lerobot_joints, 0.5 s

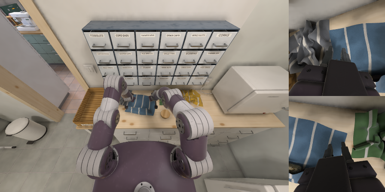R joints -13 36 63 46 -42 8 36, 593 -88 57, 50 2 -87, 26 -96 13, 30. L joints -8 73 -18 107 -165 17 145, 602 131 55, 56 0 -83, -38 -89 -26, 30. Torso joints 808. Base. Head 0 52. Camera 20 0 828, 62 0 -78, 0 -100 0
{"right_j1.pos": -13.1, "right_j2.pos": 35.8, "right_j3.pos": 62.8, "right_j4.pos": 45.7, "right_j5.pos": -41.8, "right_j6.pos": 8.4, "right_j7.pos": 35.9, "right_grip.pos": 32, "left_j1.pos": -8.0, "left_j2.pos": 73.4, "left_j3.pos": -18.1, "left_j4.pos": 106.9, "left_j5.pos": -164.7, "left_j6.pos": 16.6, "left_j7.pos": 144.6, "left_grip.pos": 32, "t1.pos": 808.0, "forward.pos": 0.0, "left.pos": 0.0, "turn_left.pos": 0.0, "pan.pos": 0.0, "tilt.pos": 51.5}

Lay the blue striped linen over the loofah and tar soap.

{"right_j1.pos": -12.9, "right_j2.pos": 42.7, "right_j3.pos": 69.1, "right_j4.pos": 25.6, "right_j5.pos": -42.7, "right_j6.pos": 13.4, "right_j7.pos": 52.0, "right_grip.pos": 38, "left_j1.pos": -7.9, "left_j2.pos": 79.8, "left_j3.pos": -18.8, "left_j4.pos": 96.5, "left_j5.pos": -166.2, "left_j6.pos": 15.1, "left_j7.pos": 159.8, "left_grip.pos": 38, "t1.pos": 806.9, "forward.pos": 0.0, "left.pos": 0.0, "turn_left.pos": 0.0, "pan.pos": 0.1, "tilt.pos": 51.5}
